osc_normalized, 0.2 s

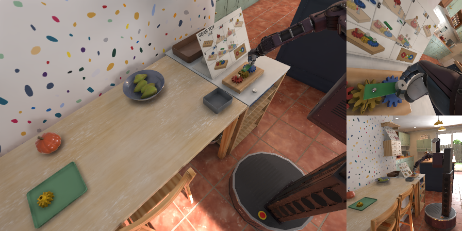R 568 -219 98, 0 0 -100, 84 -54 0, 21, tips 13 22 104, 19 55 105, 6 55 104, -8 34 48, -18 34 44. Base. Camera 54 605 809, 54 -25 -81, -55 -83 -11

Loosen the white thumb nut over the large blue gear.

[-0.002, -0.003, 0.000, 0.000, 0.004, 0.607, 0.86, 0.001, 0.025, -0.006, 0.000, -0.020, -0.002, -0.003, -0.015, -0.002, -0.006, 0.004, -0.004, -0.001, 0.005, -0.006, 0.000, 0.000, 0.000]
